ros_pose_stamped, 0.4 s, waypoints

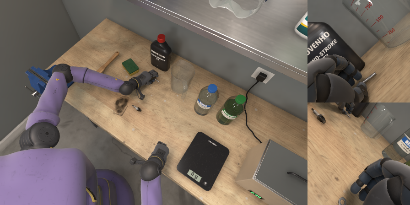R 505 168 47, 0 1 -100, 61 79 1, 19, tips 16 23 105, 26 57 107, 7 57 107. L 541 585 1, 34 29 -90, -69 -57 -45, 18, tips 27 -50 97, 26 -84 107, 7 -84 107. Camera 462 3 891, 7 45 -89, 99 -17 -1
right_pose: {position: {x: 0.5048, y: 0.1676, z: 0.0469}, orientation: {x: -0.320, y: -0.947, z: -0.004, w: 0.001}}
right_gripper: {position: 0.0187}
right_thumb: {thumb_x: 0.0165, thumb_y: 0.0231, thumb_z: 0.1055}
right_index: {index_x: 0.0263, index_y: 0.0574, index_z: 0.1066}
right_middle: {middle_x: 0.0072, middle_y: 0.0574, middle_z: 0.1066}
left_pose: {position: {x: 0.5413, y: 0.5845, z: 0.0013}, orientation: {x: -0.882, y: 0.412, z: -0.096, w: 0.208}}
left_gripper: {position: 0.0183}
left_thumb: {thumb_x: 0.0273, thumb_y: -0.0500, thumb_z: 0.0971}
left_index: {index_x: 0.0263, index_y: -0.0839, index_z: 0.1066}
left_middle: {middle_x: 0.0072, middle_y: -0.0839, middle_z: 0.1066}

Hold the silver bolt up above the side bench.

right_pose: {position: {x: 0.5049, y: 0.1679, z: 0.0467}, orientation: {x: -0.320, y: -0.947, z: -0.003, w: 0.001}}
right_gripper: {position: 0.0185}
right_thumb: {thumb_x: 0.0163, thumb_y: 0.0231, thumb_z: 0.1057}
right_index: {index_x: 0.0263, index_y: 0.0573, index_z: 0.1068}
right_middle: {middle_x: 0.0072, middle_y: 0.0564, middle_z: 0.1063}
left_pose: {position: {x: 0.5404, y: 0.5831, z: 0.0013}, orientation: {x: -0.882, y: 0.412, z: -0.094, w: 0.208}}
left_gripper: {position: 0.0204}
left_thumb: {thumb_x: 0.0270, thumb_y: -0.0485, thumb_z: 0.0980}
left_index: {index_x: 0.0263, index_y: -0.0841, index_z: 0.1066}
left_middle: {middle_x: 0.0072, middle_y: -0.0841, middle_z: 0.1066}
